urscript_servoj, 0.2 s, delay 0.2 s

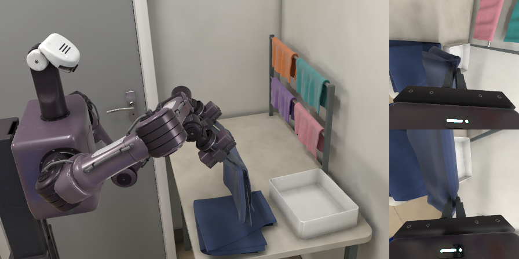R joints 122 18 -110 108 -71 -16 89, 564 -33 313, 67 -1 -75, 75 -1 67, 7. L joints 22 1 -7 122 -5 -103 -79, 569 177 312, 66 -2 -75, 75 -1 66, 7. Torso joints 760. Base. Camera 279 -1178 1081, 12 87 -47, 98 -17 -7
servoj([2.1352, 0.3196, -1.9264, 1.8803, -1.2353, -0.2752, 1.5585]) # right
rq_move(239) # right
servoj([0.3899, 0.0098, -0.1260, 2.1341, -0.0847, -1.7926, -1.3811]) # left
rq_move(240) # left
set_torso([0.760])
set_base([0.000, 0.000, 0.0000])

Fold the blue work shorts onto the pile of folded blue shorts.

servoj([2.1359, 0.3192, -1.9264, 1.8814, -1.2365, -0.2772, 1.5600]) # right
rq_move(241) # right
servoj([0.3879, 0.0115, -0.1262, 2.1366, -0.0852, -1.7894, -1.3808]) # left
rq_move(255) # left
set_base([0.000, 0.000, -0.0004])
